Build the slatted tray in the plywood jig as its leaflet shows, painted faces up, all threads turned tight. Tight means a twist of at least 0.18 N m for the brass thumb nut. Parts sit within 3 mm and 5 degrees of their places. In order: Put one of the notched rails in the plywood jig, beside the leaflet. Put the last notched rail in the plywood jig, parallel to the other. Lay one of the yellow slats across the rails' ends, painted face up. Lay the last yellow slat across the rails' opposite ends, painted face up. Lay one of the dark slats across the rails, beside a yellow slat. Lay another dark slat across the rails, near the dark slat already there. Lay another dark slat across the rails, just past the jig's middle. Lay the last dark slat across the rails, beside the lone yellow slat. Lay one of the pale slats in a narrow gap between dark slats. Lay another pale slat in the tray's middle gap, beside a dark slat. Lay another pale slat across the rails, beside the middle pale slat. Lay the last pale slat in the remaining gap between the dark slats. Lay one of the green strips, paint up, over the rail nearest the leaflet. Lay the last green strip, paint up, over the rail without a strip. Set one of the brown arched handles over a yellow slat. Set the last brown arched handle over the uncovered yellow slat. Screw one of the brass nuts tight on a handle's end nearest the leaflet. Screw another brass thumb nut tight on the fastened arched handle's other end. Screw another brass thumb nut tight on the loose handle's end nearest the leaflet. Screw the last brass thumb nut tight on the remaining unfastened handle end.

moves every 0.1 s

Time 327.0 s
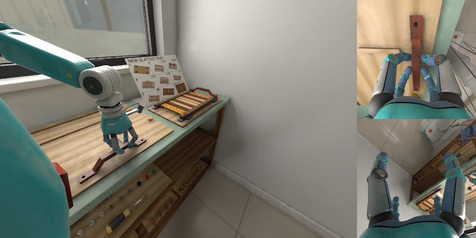C532 R576483283500600500426500567126t500427623i572500623m500572623r428500623e606458224 L457571322500600501600500509028t500520624i521500623m500479623r480500623e391487322 E542532

Lt500490496i489500495m500513495r510500495
Lt500482491i477500488m500525488r521500488
Lt500477487i469500480m500532480r529500480
Li470500481
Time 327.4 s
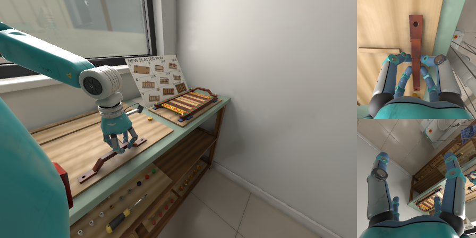C532 R576483283500600500426500567126t500427623i572500623m500572623r428500623e606458224 L457571322500600501600500509022t500517622i519500622m500481622r482500622e391487322 E542532

L500496499i471500482m500530481
L500490499t500480488
L501480503500498500500
L502469509500495500500
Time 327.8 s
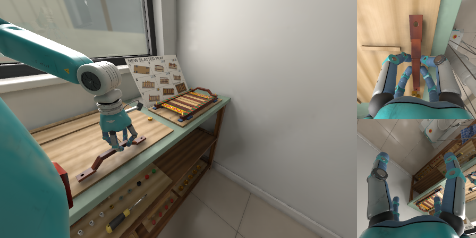C532 R576483283500600500426500567126t500427623i572500623m500572623r428500623e606458224 L457568322500600500599500510022t500517622i519500622m500481622r483500622e391484322 E542532

L507465522500486500500
L514470541500474500500
L520480556500464500500
L522490564500459500500
